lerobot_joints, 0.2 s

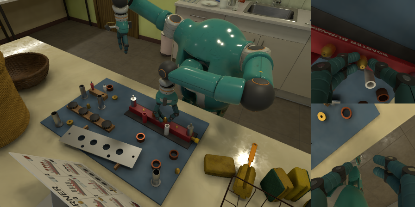R joints 94 99 -54 126 -62 101 -17, 322 -312 212, 0 0 -100, -32 -95 0, 34, tips 0 -27 146, 12 25 147, -12 25 147. L joints 103 52 -81 115 -85 86 -153, 402 95 66, 4 7 -100, -55 83 4, 14, tips 0 17 146, 12 -13 145, -12 -17 146. Torso joints 469. Base. Camera 833 493 683, -50 -54 -67, -75 66 2
{"right_j1.pos": 94.0, "right_j2.pos": 99.0, "right_j3.pos": -53.8, "right_j4.pos": 126.0, "right_j5.pos": -62.0, "right_j6.pos": 100.5, "right_j7.pos": -17.0, "right_grip.pos": 27, "right_thumb_x.pos": 0.0, "right_thumb_y.pos": -26.6, "right_thumb_z.pos": 145.5, "right_index_x.pos": 11.5, "right_index_y.pos": 25.0, "right_index_z.pos": 146.8, "right_middle_x.pos": -11.5, "right_middle_y.pos": 25.0, "right_middle_z.pos": 146.8, "left_j1.pos": 102.7, "left_j2.pos": 52.2, "left_j3.pos": -80.5, "left_j4.pos": 114.7, "left_j5.pos": -85.2, "left_j6.pos": 85.6, "left_j7.pos": -152.7, "left_grip.pos": 11, "left_thumb_x.pos": 0.0, "left_thumb_y.pos": 16.6, "left_thumb_z.pos": 145.6, "left_index_x.pos": 11.5, "left_index_y.pos": -13.4, "left_index_z.pos": 145.5, "left_middle_x.pos": -11.5, "left_middle_y.pos": -16.5, "left_middle_z.pos": 146.3, "t1.pos": 468.9, "forward.pos": 0.0, "left.pos": 0.0, "turn_left.pos": 0.0}

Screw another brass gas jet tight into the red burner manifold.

{"right_j1.pos": 94.0, "right_j2.pos": 99.0, "right_j3.pos": -53.8, "right_j4.pos": 126.0, "right_j5.pos": -62.0, "right_j6.pos": 100.5, "right_j7.pos": -17.0, "right_grip.pos": 28, "right_thumb_x.pos": 0.0, "right_thumb_y.pos": -26.5, "right_thumb_z.pos": 145.6, "right_index_x.pos": 11.5, "right_index_y.pos": 25.4, "right_index_z.pos": 146.9, "right_middle_x.pos": -11.5, "right_middle_y.pos": 25.4, "right_middle_z.pos": 146.9, "left_j1.pos": 102.7, "left_j2.pos": 52.2, "left_j3.pos": -80.5, "left_j4.pos": 114.7, "left_j5.pos": -85.2, "left_j6.pos": 85.6, "left_j7.pos": -152.6, "left_grip.pos": 15, "left_thumb_x.pos": 0.0, "left_thumb_y.pos": 18.6, "left_thumb_z.pos": 145.6, "left_index_x.pos": 11.5, "left_index_y.pos": -17.1, "left_index_z.pos": 146.5, "left_middle_x.pos": -11.5, "left_middle_y.pos": -16.9, "left_middle_z.pos": 146.3, "t1.pos": 469.0, "forward.pos": -0.2, "left.pos": 0.1, "turn_left.pos": 0.0}
